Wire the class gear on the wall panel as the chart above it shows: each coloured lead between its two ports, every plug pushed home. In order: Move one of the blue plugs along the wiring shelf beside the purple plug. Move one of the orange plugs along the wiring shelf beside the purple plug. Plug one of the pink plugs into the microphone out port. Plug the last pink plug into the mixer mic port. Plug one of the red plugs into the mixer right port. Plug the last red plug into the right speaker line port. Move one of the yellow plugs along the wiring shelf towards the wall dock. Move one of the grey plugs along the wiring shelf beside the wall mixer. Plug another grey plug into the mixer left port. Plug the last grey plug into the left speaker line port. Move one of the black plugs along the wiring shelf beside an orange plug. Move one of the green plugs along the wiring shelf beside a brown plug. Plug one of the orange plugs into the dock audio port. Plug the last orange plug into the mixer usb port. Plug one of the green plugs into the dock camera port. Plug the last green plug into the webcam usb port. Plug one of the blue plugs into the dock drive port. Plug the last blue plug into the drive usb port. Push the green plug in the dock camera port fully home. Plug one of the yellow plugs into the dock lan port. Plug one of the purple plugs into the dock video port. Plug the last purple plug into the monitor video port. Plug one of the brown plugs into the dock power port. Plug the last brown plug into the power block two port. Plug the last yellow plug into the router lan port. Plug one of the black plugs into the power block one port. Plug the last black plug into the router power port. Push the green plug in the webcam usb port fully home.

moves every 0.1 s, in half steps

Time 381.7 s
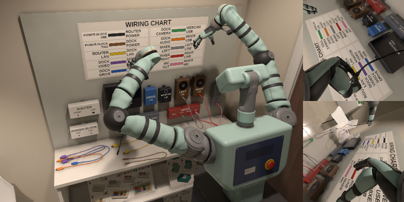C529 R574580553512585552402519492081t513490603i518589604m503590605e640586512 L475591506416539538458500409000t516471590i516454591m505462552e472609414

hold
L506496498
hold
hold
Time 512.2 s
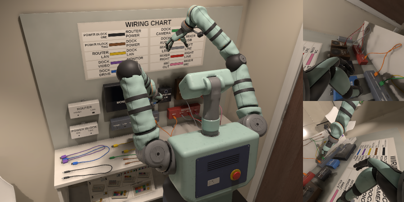C529 R536580540512585552402518492081t513490603i518589604m503590605e601586498 L506658527471587541419500442012t515478591i514444592m505463562e482575440

L512500499501500494500
L525502505507500485500
L534502511513500477500
L537498516517496469500
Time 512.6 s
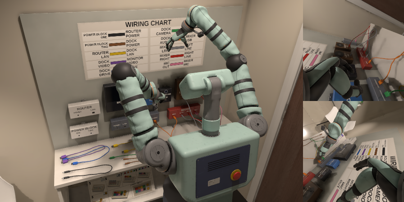C529 R536580539512585552402518492081t513490603i518589604m503590605e601586498 L511659528480587545419511442012t515478591i514444592m505463562e477579442

L530490518521488464500e411564522
L505480518523478463500e394584515
L469472514521466466500e388596499
L429472505515454475500e388604482
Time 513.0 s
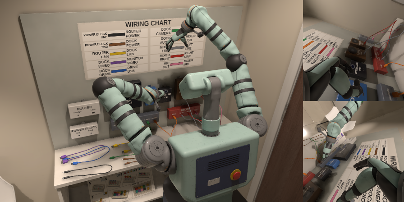C529 R536580540512585552402518492081t513490603i518589604m503590605e601586499 L513655533494583556436540434012t515478591i514444592m505463562e457594445

L388480489506446484500e395606463
L358492467494444495500e407598443
L344504442485446506500e422586425
L342514419476450514500e439576418
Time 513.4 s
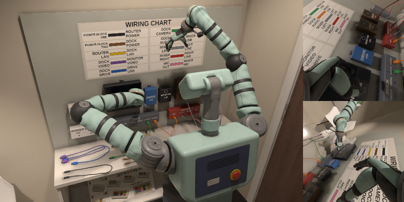C529 R535580539512585552402518492081t513490603i518589604m503590605e601586499 L479654524473586544474538411012t515478591i514443592m505463562e436615432

L353518402468458520500e457558416
L374516395463466523500e470542421
L400510397464476525500e483524429
L426504410469484522500e492512442
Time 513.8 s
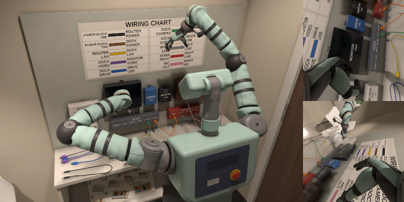C529 R535580539512585552402519492081t513490603i518589604m503590605e601586498 L454658504454587518489514402012t515478591i514443592m505463562e429624413

L450500430474488518500e497506463
L472496456482492512500e499504484
L488496479
hold
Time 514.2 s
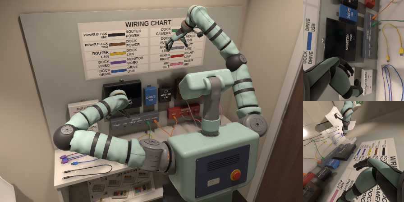C529 R536580539512585552402518492081t513490603i518589604m503590605e601586499 L446658493446584504494501400012t515478591i514443592m505463562e428625406

hold
hold
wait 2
L504496499
hold
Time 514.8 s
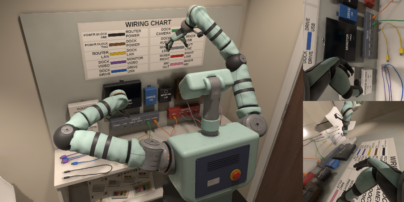C529 R535580539512585552402519492081t513490603i518589604m503590605e601586499 L446658493446584503494500400012t515478591i514443592m505463562e428625407

hold
L504538499498490501500t499499500i500501500
L503580501498478501500t499498499i500502499
L503594501500474500500t500491496i501509496m500500499
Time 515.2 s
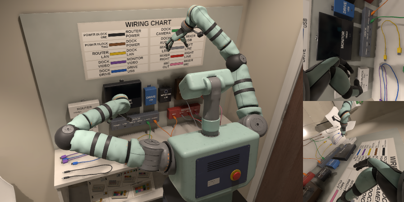C529 R536580539512585552402519492081t513490603i518589604m503590605e601586499 L446667494445584498503500400011t514477591i514444592m505463562e428628411

L503594501500474500500t500498499i500502499m500500501
L502594499500474500500t501492497i501507497m500500499
L503594498500476500500t500503502i499498502m500500501
L503592498500478500500t501500500i500502500m500500499
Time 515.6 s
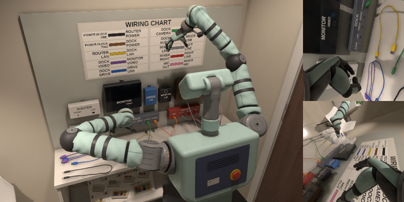C529 R535580540512585552402519492081t513490603i518589604m503590605e601586499 L446689494447584488522500403002t515471588i515450589m505463562e427638420

L503592501500480500500t501494498i501507498m500500498
L503594501500488500500t500502501i500498501m500500501
L503590498500496500500
L502578496m500500502
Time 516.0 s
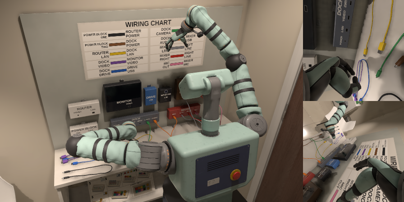C529 R536580540512585552402519492081t513490603i518589604m503590605e601586499 L446707494449584482532499405000t515470589i516451590m506463561e428651425

L502562496e507534510
L503534498501500502500
hold
L502498499
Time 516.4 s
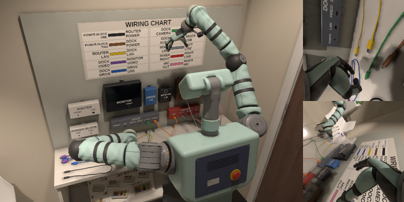C529 R535580539512585552402519492081t513490603i518589604m503590605e601586498 L446719493448584482532499405007t515474590i515447591m506463563e429656427

L502496499
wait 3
L500496500
hold
hold
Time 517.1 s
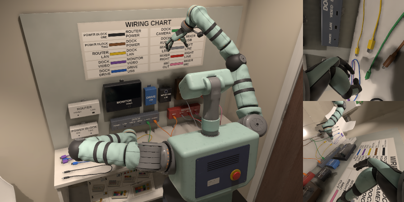C529 R536580539512585552402519492081t513490603i518589604m503590605e601586498 L446719494448584482532500405007t515474590i515447591m506463563e429656427

hold
L502516499501502497500
L500534500502504496500
L497536499502504496500
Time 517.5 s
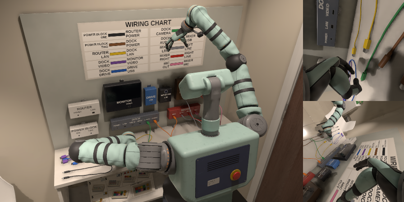C529 R536580539512585552402519492081t513490603i518589604m503590605e601586498 L446724494450585484530500405007t515474590i515447591m506463563e429658426

L499530498
L502522499
L503516498
L503512498
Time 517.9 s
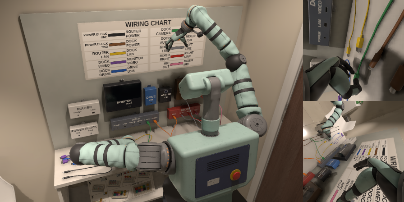C529 R535580539512585552402519492081t513490603i518589604m503590605e601586498 L446730494450585484530499405007t515474590i515447591m506463563e430661426

L502508499
hold
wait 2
Lt500495500i500504500
hold
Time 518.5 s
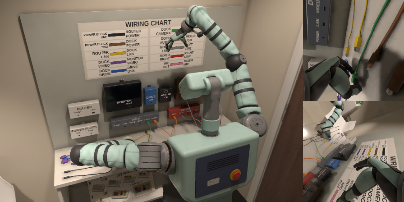C529 R536580539512585552402519492081t513490603i518589604m503590605e601586498 L446731494450585484530500405006t515474590i515448591m506463563e430662426

Li500505500
Lt500497500i501505500
Li501505500
Lt500502500i500501500
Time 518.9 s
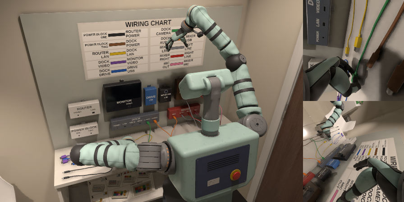C529 R536580539512585552402519492081t513490603i518589604m503590605e601586498 L446731494450585484530500405000t515470591i516453592m506463563e430662426

Lt500498498i500503498m500500499
Lt501493495i501506495m500500497
Lt502490494i502509494
Li502508495m500500497
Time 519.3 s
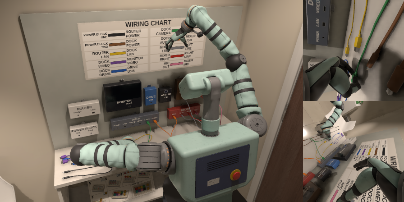C529 R535580539512585552402519492081t513490603i518589604m503590605e601586498 L446731494450585484530499405000t515470589i516453591m506463560e430662426

Lt501490495i502509495m500500497
hold
Li499509495m500500497
hold
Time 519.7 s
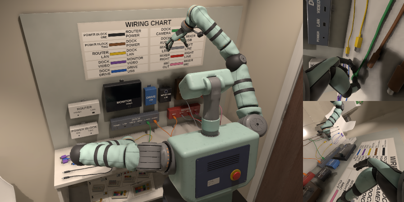C529 R536580539512585552402519492081t513490603i518589604m503590605e601586498 L446731494450585484530500405000t514469589i521454591m506463558e430662426

hold
Lt503490495m500500498
L503500498
hold
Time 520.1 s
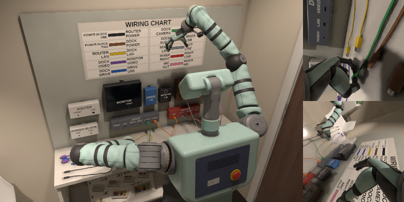C529 R536580539512585552402519492081t513490603i518589604m503590605e601586499 L445730494450585484530500405000t513469590i522455591m506463555e430662426

Lt504490495i496509495m500499498
L498494497
L494486495
L484482491
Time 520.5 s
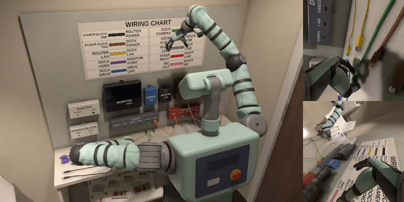C529 R536580540512585552402519492081t513490603i518589604m503590605e601586499 L445730493450585484530500405000t515469590i517454592m506462553e430661425

L474484487
L460488481
L447492476
L440494473e489468464
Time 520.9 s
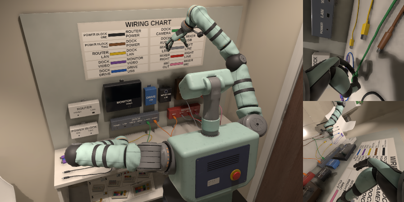C529 R536580539512585552402519492081t513490603i518589604m503590605e601586498 L436728490450585484530499405000t515469590i517454592m506462553e427656418

L437496473e492466467
L437496473t504490494i501509494
L443496474
L453496477
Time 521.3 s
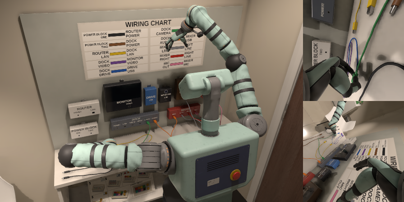C529 R535580539512585552402519492081t513490603i518589604m503590605e601586498 L422728484450585484530500405000t517470590i516454592m506462553e426649410

L462496480i502508495
L471500486
L482506491
L491508494t501490495i500509494
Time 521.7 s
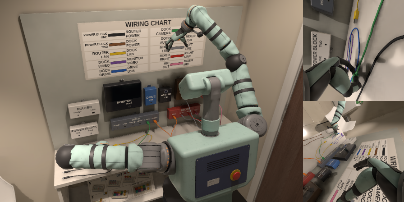C529 R535580539512585552402519492081t513490603i518589604m503590605e601586499 L415728481450585484530500405000t517469590i518454592m506462553e425647407

L494508495
L498504497
hold
hold
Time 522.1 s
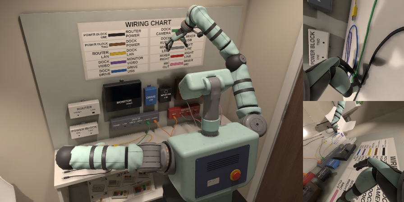C529 R535580539512585552402519492081t513490603i518589604m503590605e601586499 L414730480450585484530499405000t517470590i516454592m506462553e425648407

hold
hold
hold
hold
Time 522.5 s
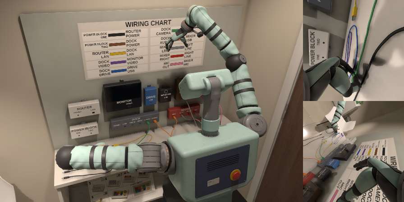C529 R535580539512585552402519492081t513490603i518589604m503590605e601586499 L414730480450585484530499405000t517469590i516454591m506462553e425648407

L502498499t501492496i501506496
Lt500497499i500502499
L502498499t500501500i500499500
L502498499t500502500i500499500
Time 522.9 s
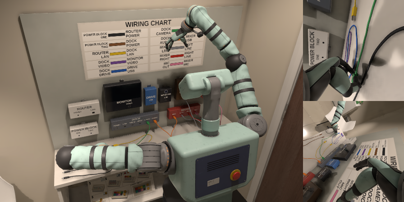C529 R535580539512585552402519492081t513490603i518589604m503590605e601586499 L414731480450585484530500405000t517470590i515453592m506462553e425648407

Lt500503500i500498500
Lt500503500i500498500
Lt500506501i499493500m500500501
Lt498510501i498488500m500501505
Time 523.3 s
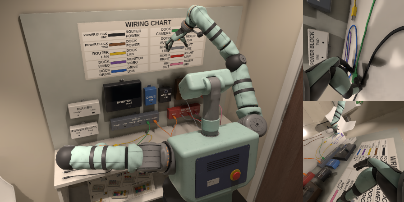C529 R535580539512585552402519492081t513490603i518589604m503590605e601586499 L414731480450585484530500405007t516475591i515449592m506462553e425648407

Lt497514501i498484499m500502506
Lt496512500i498487500m500501506
Lt498507500m500500505
Lt499503499
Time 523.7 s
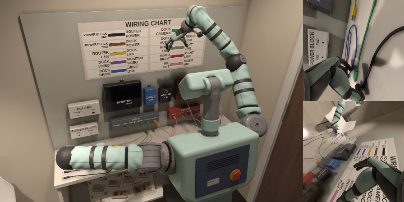C529 R535580539512585552402519492081t513490603i518589604m503590605e601586499 L414731480450585484530500405026t513487591i513434592m506464560e425648407

hold
hold
Lm500500501
hold
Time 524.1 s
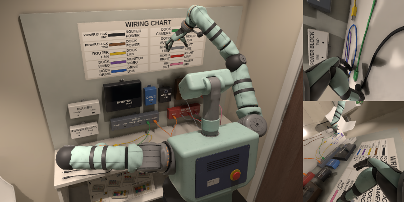C529 R535580539512585552402519492081t513490603i518589604m503590605e601586499 L414731480450585484530500405027t513488590i513434592m506463562e425648407

Lt500503501i500497500
L502498499t500507504i500493504
L502500499
L503502498t500506504
